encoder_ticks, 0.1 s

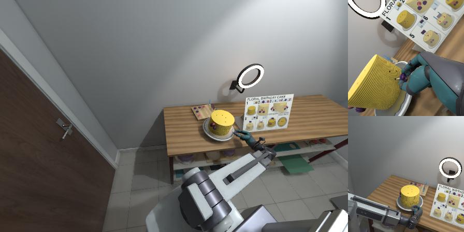R joints 90 71 75 77 -74 -11, 271 -538 942, 88 44 -18, 39 -89 -24, 21, tips 15 28 122, 24 63 122, 6 65 123, -8 29 65, -18 31 58. Torso joints 673. Base. Camera 24 131 1655, 62 -33 -71, -47 -88 0
3073,2854,75,2926,1201,1928,21,15,28,122,24,63,122,6,65,123,-8,29,65,-18,31,58,673,0,0,2048

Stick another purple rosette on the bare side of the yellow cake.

3070,2856,75,2922,1200,1929,5,16,35,120,23,60,122,6,61,122,-9,29,62,-17,31,59,673,0,0,2048
